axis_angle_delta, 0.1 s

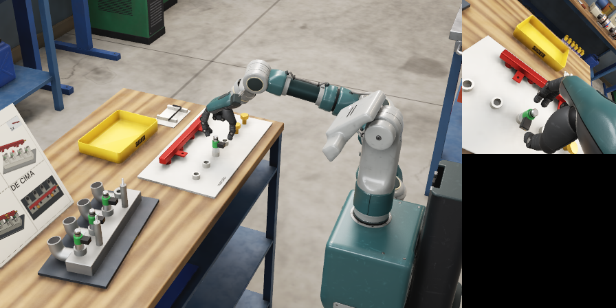R 563 -433 85, 0 0 -100, 100 -2 0, 51, tips 15 14 124, 24 79 125, 6 80 125, -10 40 66, -22 39 59. Base. Camera -79 1056 1053, 32 -78 -54, -92 -38 1

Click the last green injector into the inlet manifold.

position: 0.0 0.0 -2.0; rotation: 0.17 -0.98 -0.10 0.1; gripper: 4.3; thumb: 0.0 0.4 0.0; index: 0.0 -0.5 0.0; middle: 0.0 -0.4 0.0; ring: 0.0 0.0 0.0; little: 0.0 0.0 0.0
base: 0.0 0.0 0.0
